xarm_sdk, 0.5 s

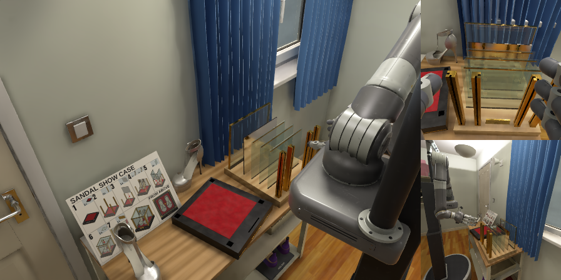R 254 -330 1085, 94 -11 -31, -12 -99 0, 119, tips 0 -75 176, 30 68 178, 0 68 178, -30 68 178. Base. Camera -90 733 1814, 54 -61 -57, -77 -64 -4
arm.set_servo_cartesian([254.1, -330.4, 1085.4, 179.1, -71.9, -6.0])
arm.set_gripper_position(667)
arm.move_thumb(0.0, -75.2, 176.4)
arm.move_index(30.3, 67.5, 178.1)
arm.move_middle(0.0, 67.5, 178.1)
arm.move_ring(-30.3, 67.5, 178.1)
base.move(0.0, 0.0, 0.0)

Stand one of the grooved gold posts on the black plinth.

arm.set_servo_cartesian([274.9, -302.6, 1037.9, 179.9, -71.4, -7.4])
arm.set_gripper_position(458)
arm.move_thumb(0.0, -58.4, 176.0)
arm.move_index(30.3, 44.4, 178.0)
arm.move_middle(0.0, 44.4, 178.0)
arm.move_ring(-30.3, 44.4, 178.0)
base.move(0.1, 0.0, 0.0)
